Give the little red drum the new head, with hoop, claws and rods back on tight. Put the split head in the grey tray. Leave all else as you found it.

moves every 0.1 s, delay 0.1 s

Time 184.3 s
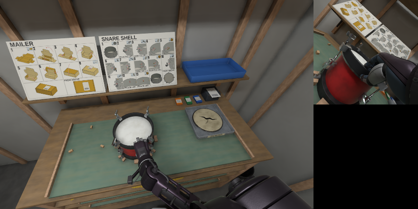C545 R473653323481584551470445578013t513532603i519554606m502561605r490556602l477559592e547629248 E478546

Rr500498500
hold
R499497500
R499492500l499500499
R499487500l499499500
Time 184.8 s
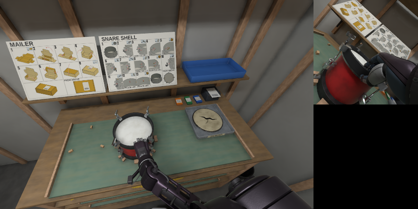C545 R473652323481584551470446578011t513531603i519554606m502554605r490555602l477560592e547629248 E478546

R499485499l500498500
R499483498
R500481498t500496501i500501500
R500479497t500495501m501500500l500499500
R501477495t500494501i499501500l500499500
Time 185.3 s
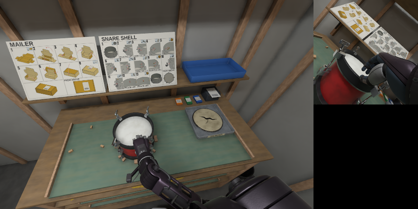C545 R474644323481584551470445578013t513529604i519554606m502554605r490555602l477558592e548629249 E478546

R501478494i499500500e502499503
R501481495e502500504
R500487497e500500503
hold
R499498499
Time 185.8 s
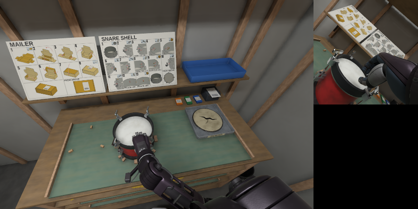C545 R474635320481584551470445578018t513525604i518555606m503554605r490555602l477557592e548629250 E478546

hold
R499500500
hold
hold
R498501501
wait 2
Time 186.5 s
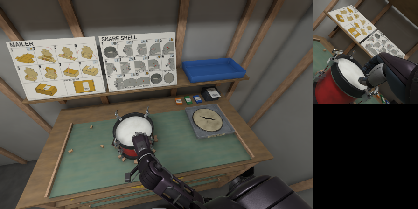C545 R474635321481584551470445578018t513525604i518555606m503554605r490555602l477557592e548629250 E478546

hold
R499500500t500498500i500502500
Rt499491502i501510502m500506501r500496498l500498500
Rt499479502i501522502m501517502r501484487l502489495
Rt500471500i502526500m501528501r502478470l505478482
Rt501474497i502524496m502528499r502483462l505477467
Rm501519498r501496471l502488467
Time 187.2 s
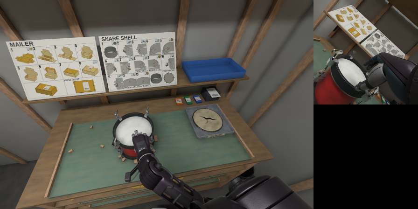C545 R474635321481584551470445578064t512501606i519579607m504576607r491535581l481540581e548629250 E478546

Rr500502485l500497477
Rr500501495l500500492
Rr500500496l500500496
Rr500500498
R498501500r500500498
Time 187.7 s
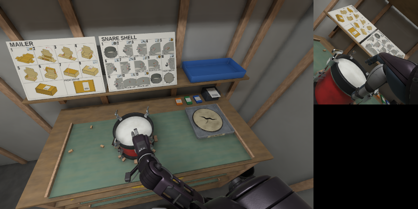C545 R474635321481584551470445578081t513490603i520586605m505589605r492534557l482532551e548629250 E478546

R497502501499498499500r500500499
R495502503498495497500r500500499
R494503506497492495500
R493505508496490494500
R493505509495487493500i500503499
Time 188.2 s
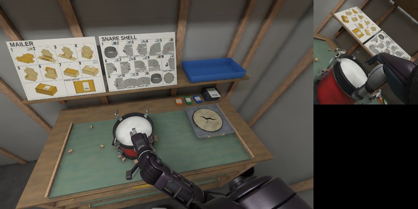C545 R473636322481586547461449577081t513490603i520586605m505589605r492534556l482532550e549629255 E478546

R493504510494485492500
R495503511493483490500
R498501512493481488500e512483544
R502497512493479487500e513479545
R506494511492479487500
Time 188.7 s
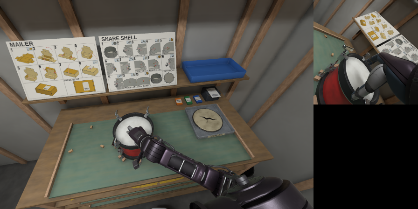C546 R471638327485593532433467566081t513490603i520588605m505589605r492534556l482532550e554623274 E478546

R510490510492479488500
R513485510492479489500
R516480508492480490500
R518476506491481491500
R519472504492482493500e516463527
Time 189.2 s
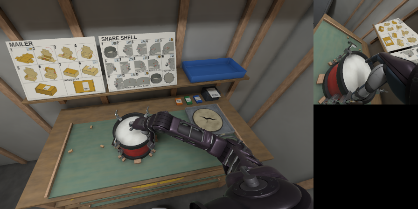C546 R478631332496599516409490540081t513490603i520588605m505589605r492534556l482532550e562608295 E478546

R519470502492483495500e516463523
R518470500493485496500e515466517
R516471498494487498500e513470513
R513473497495489499500e512475509
R511477497495491500500e510480506
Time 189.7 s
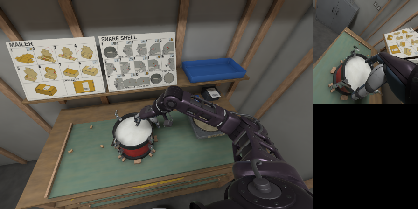C546 R488616333501600505401500514081t513490603i520588605m505589605r492534556l482532550e569591305 E478546

R508482497496493500500e508485503
R505488498e505490502
R502494499499498500500
hold
hold
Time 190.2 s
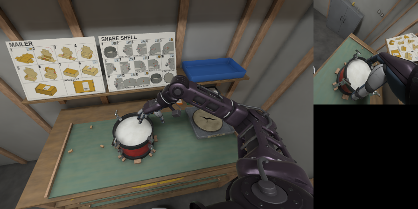C546 R491610332500600500400500505081t513490603i520588605m505589605r492534556l482532550e572584307 E478546

hold
hold
R499500498
R499499497
hold
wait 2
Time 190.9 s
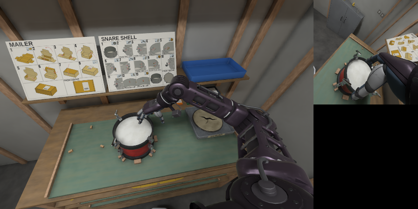C546 R491610331500600500400500505081t513490603i520588605m505589605r492534556l482532550e572584307 E478546

R499500499
R499503499
R499509499e502509499
R499517499e501518499
R499524499e502523498
R499524499e502522498
R499523499e502521499
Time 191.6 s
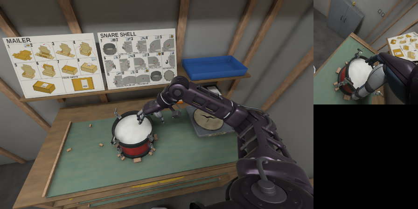C546 R491611332500600500400500505081t513490603i520588605m505589605r492534556l482532550e572584307 E478546

R499522499e502521499
R499520499e501520499
R499517499e501518499
R499512499e501515501
Re501509502
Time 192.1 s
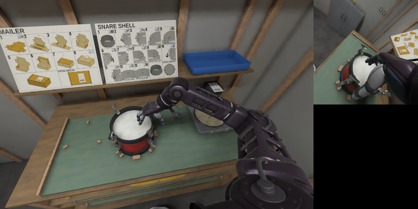C546 R491612332500600500400500505081t513490603i520588605m505589605r492534556l482532550e572585307 E478546

hold
hold
hold
hold
hold
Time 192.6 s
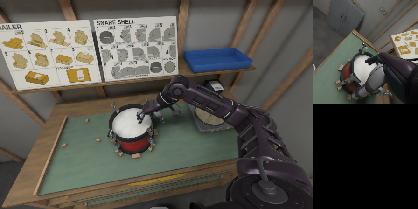C546 R491610332500600500400500505081t513490603i520588605m505589605r492534556l482532550e572584307 E478546

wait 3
R500507498502501504500t500511502i500493501m500493500
R501515497503501508500t500517502i500488501m500488500
R502520497503500508500t500515501i500490500m500488500
R501519498502500506500t500511500m500488500
R500517499t499510500i500494499m500488500
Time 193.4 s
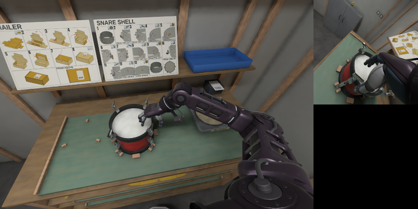C546 R491615331492600503400492506061t513504605i520576607m505579605r492534556l482532550e576586303 E478546

R499514499501500501500t499515500i500490500m500488500
Rt500513500i500489500m500488500
R499503499t500511500i500489500m500488500
Rt500504500i500488500m500489500
Rt500504500i500494500m500495500
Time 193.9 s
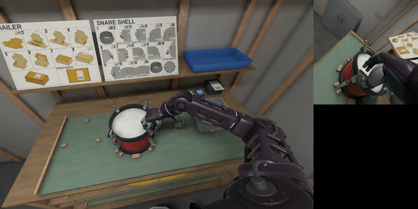C546 R491620331489599504401489506029t512521605i520564606m505561606r492534556l482532550e578588301 E478546

Ri500493500m500497500
Rt501509498i500495499m500496499r500500499l501501499
Rt500501500i500497500m501499500l501500500
Rt500499500
Rm500501500
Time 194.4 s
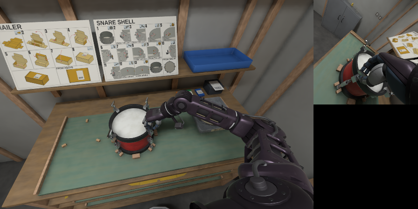C546 R491620331489599504401489506012t513528604i520553605m505553605r492534555l482533550e578588301 E478546

hold
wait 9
Rt500506500i500494500m500495500
hold
Rt500506500i500493499m500495500
Rt500506500i500493499m500495500
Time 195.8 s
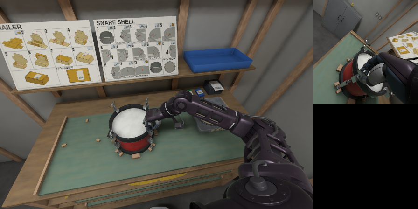C546 R491620331489599504401489506009t513529605i520550606m505550605r492534555l483532550e578588301 E478546

Rt500501500i500497500m500495500
Rt501505498i499498499m500499499
Rt501511496i499496498m500498498r500500498l500500498
Rt501512496
Ri499495498m500495498r500500497l501500498
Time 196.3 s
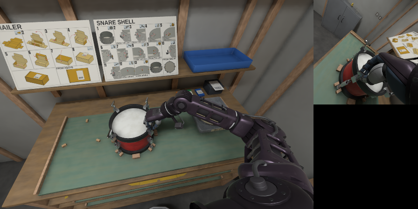C546 R491620331489599504401489506005t513530605i520547606m505548605r492534555l482532550e578588301 E478546

Rl501500498
Rr500500498
Rr500500498l500500498
R499499499
R499497499r500500498l500500498
R498497500499500499500
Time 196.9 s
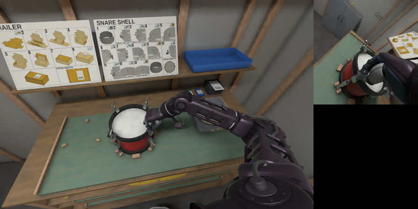C546 R491621331489599504401489506004t512531605i520547605m506548605r492534551l483533546e578588301 E478546

R497498500498500496500t502510497r500500498l500501498
R495499500498500494500
R494498500498500493500
R496498500498500494500r500501499l500501499
hold
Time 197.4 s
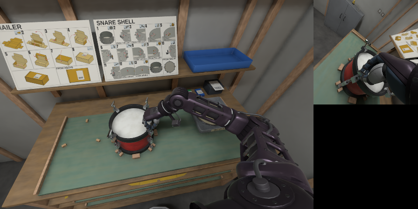C546 R490620331496600501400496506004t513531605i520547605m506548605r492533549l482533544e574588304 E478546

hold
hold
Rr499501499l500501500
hold
R499500498502500500500
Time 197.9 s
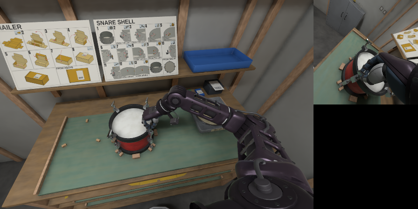C546 R490619331499600500400499506004t513531605i520547605m506548605r492535547l482535543e573588305 E478546

R499500497504500500500
R499501498
hold
hold
R499500499
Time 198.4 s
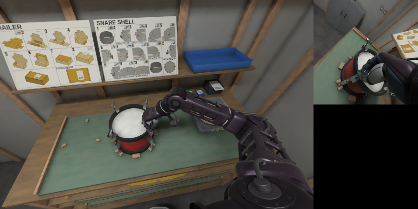C546 R490620331499600504400499506004t513531605i520547605m506548605r491535547l482535543e573588305 E478546

hold
hold
R499500498501500499500
hold
R499500499501500500500
R499501499
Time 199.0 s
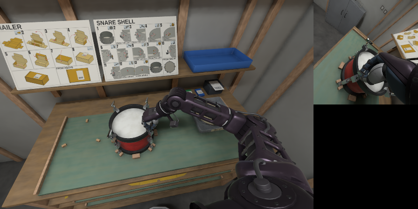C546 R490620331500600504400499506004t513531605i520547605m506548605r491535547l482535543e573588304 E478546

R500502499
R500503499
hold
R499501499
hold
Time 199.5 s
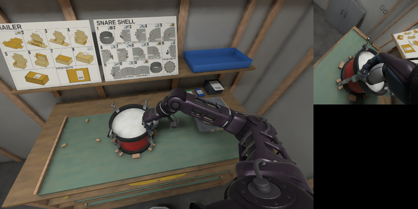C546 R490621331499600505400499506004t513531605i520547606m506548605r491535547l482535543e573588304 E478546

hold
hold
hold
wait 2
R499499501498500500500t501515495i499492498m499492496r500501500
R499499502497500500500t501518493i498491497m499491495
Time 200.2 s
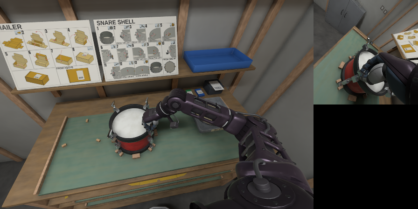C546 R490621331499600505400499506004t513531605i520547606m506548605r491535547l482535543e573588304 E478546

R499500502497500499500
R499501502499502499500t501519492i497490496m499490495
R499500502500509500500
R499500501500517500500
R499500502500524500500
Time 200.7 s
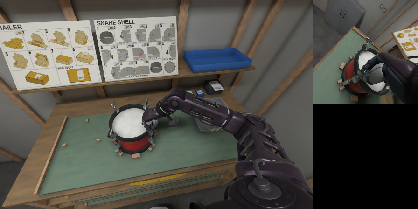C545 R490621332500600501401500510003t513531605i520547606m505547605r491536547l482535543e573589305 E478546

R499500502500528500500
R500500501500530500500
R500500501499531501500e499502499
R500500502499531501500e498496504
R500499501500529500500e496494507
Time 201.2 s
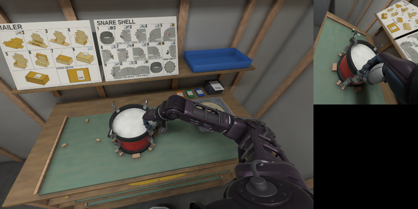C545 R490621332500600500416500554003t513532605i519547606m505548605r491536547l482535543e573591303 E478546

R500498501500518500500e496493507
R500496501500508500500
hold
hold
Rt501514495i499493498m500493497
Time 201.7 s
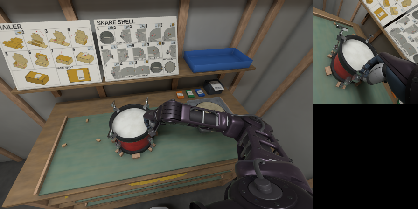C546 R490621331499600499434500575003t513531605i519546606m505548605r491536547l482535543e572589305 E478546

Rt500505498i500498499m500498499
Rt500499500i500501500m500501500
Rt500497500i500503500m500503500
Rt500495500i500505500m500505500
Rt500494500i500507500m500506500r500500501l500498502
Rt500496500i500505500m500503500r500498505l500499502
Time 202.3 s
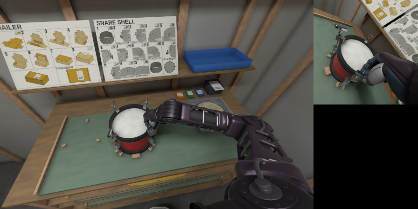C546 R490620332499600500434500575010t513528605i520550606m505551605r491536547l482535543e572589305 E478546

Rt500499500i500502500r500499504l500498505
hold
Rr500499503l500500503
R499498499l501500501e501495502
R499488499r500499503l501500501e502487506
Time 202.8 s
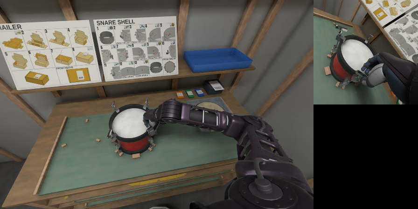C546 R490620332499600500434500575017t513525605i520554606m505554605r491534552l481533548e572589305 E478546

R499478501501499500500l501500501e502479510
R497477511502494499500l500500501e501473513
R495482524503489498500l500500501e499476512
R493489538504483497500
R492494548506478497500
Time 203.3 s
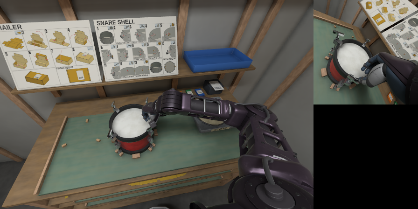C546 R489612337501600502428499570017t513525605i520554606m505554605r492533555l482533550e572579310 E478546

R491497553507475497500
R491497554507475497500e477498513
R491497550507476497500
R492497545507478497500
R493498536506483497500
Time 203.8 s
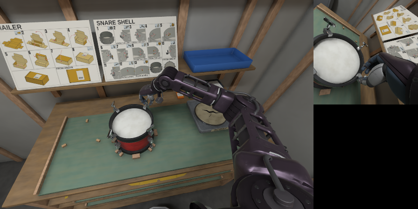C546 R485610363503599513406498535017t513525605i520554606m505554605r492533555l482533550e562576316 E478546

R495499525504488498500
R498499512503493499500
hold
hold
hold
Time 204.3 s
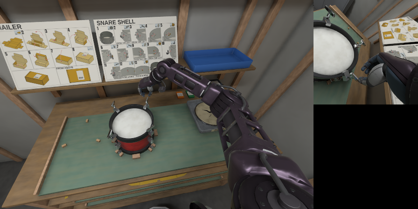C546 R484610375503598520401499516017t513525605i520554606m505554605r492533555l482533550e554575320 E478546

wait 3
R499499498
hold
hold
R499507500497501502500
R500515502493501504500
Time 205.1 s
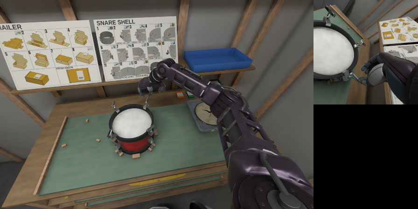C546 R484610375503598520401499517017t513525605i520554606m505554605r492533555l482533550e554575320 E478546

R500519503493501505500
R500519502495501504500
R500516500
R500513498
R499507498500500500500
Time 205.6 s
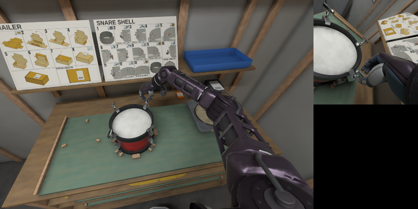C546 R484619376497599511402495518017t513525605i520554606m505554605r492533555l482533550e552579319 E478546

hold
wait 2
Rt500506500i500493500m500495500
hold
Rt500506500i500493500m500495500
Rt500506500i500492499m500494500
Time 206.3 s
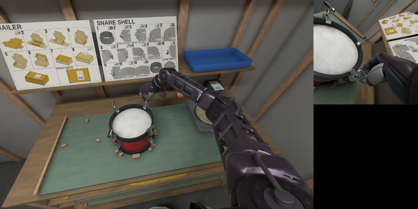C546 R484621376497599511402495518009t513529605i520549606m505550606r492533555l482533550e551580319 E478546

Rt500501499i500497499
Rt500506498i499496499m500498499
Rt501512496i498496498m500498498r500501498l500500498
Rt501513496i499495498m500498498r500500497l501500498
Rt501513496i499494498m500496498
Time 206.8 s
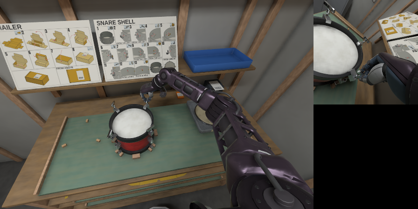C546 R484621376497599511402495518005t513530605i520546606m505548606r492534555l482533550e551580319 E478546

Rt501511496m500495497r500500498l501501498
Rr500500498
Rr500500498l500500498
hold
R500497499m499495498r500500498l500500498
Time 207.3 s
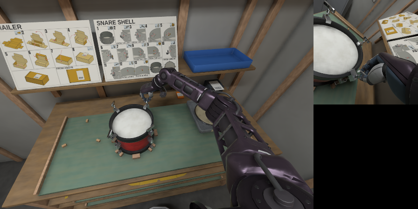C546 R484621376497599510402495518004t513531605i521546606m506548605r492534551l482533546e551580319 E478546

R499497498501500499500
R497497497504500498500
R496498496505500497500t502511497r500501498l500501498
R496498496506500496500
R497498497505500496500
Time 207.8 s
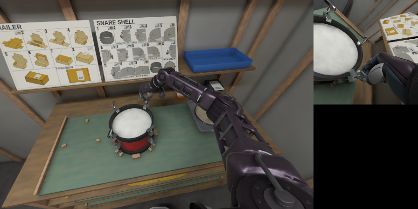C546 R483620375500599515402497518004t513531605i521546606m505548605r492534548l482534544e552580319 E478546

hold
R499499498
Ri498493497r500501499l500501500
hold
hold
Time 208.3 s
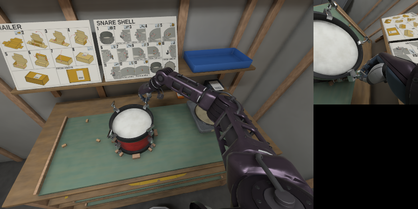C546 R483620375503598519402499518004t513531605i521546606m505548605r492535547l482535543e552579319 E478546

R500499498501500502500
R500499498502500503500
R500500498
R500501498501500501500
hold
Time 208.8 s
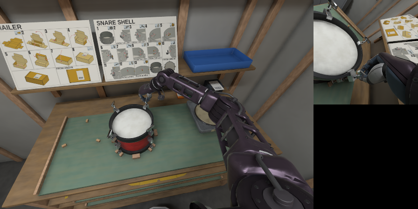C546 R483620375500598520402496518004t513531605i520546606m505548605r492535547l482535543e553580318 E478546

hold
hold
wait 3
R499501499
R499502499
R499503498
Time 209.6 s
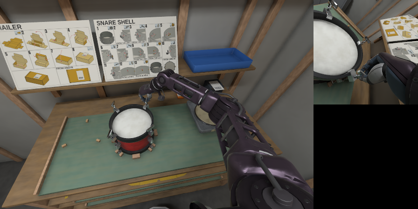C546 R483621375500598520402496518004t513531605i520546606m505548605r492535547l482535543e554581318 E478546

hold
hold
R500501499
Rt503512496r499501500
hold
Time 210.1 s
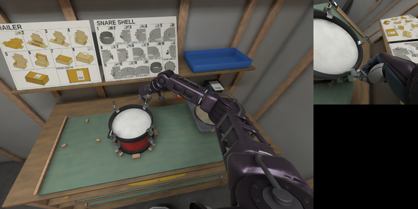C546 R483621375499598521402496518004t513531605i520546606m505548605r492535547l482535543e554581318 E478546

Rt503513496
R499500499500500499500t503518493i497490497m500492497
R499500500499500497500t504520492i497489496m499491496
R498501500
R499502499m499492496
R499502498500507499500t503520492
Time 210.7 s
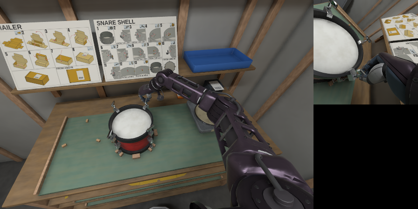C546 R482621375502598520402498518003t513531605i520546606m504547605r491536547l481536543e552580319 E478546

R499502499500516499500
R499502499500523500500
R499502499500528500500
R499501500499530500500
R499501500499530500500e494502501
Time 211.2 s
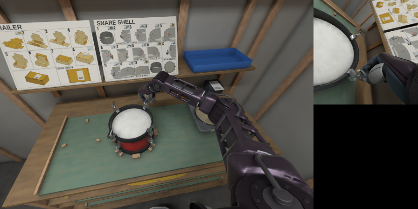C546 R482621375509598517413499550003t513531605i520546606m505547605r491536547l481536543e553581318 E478546

R498501500500530499500
R498501499500530499500
R498499499500521500500
R499498499
R500497499
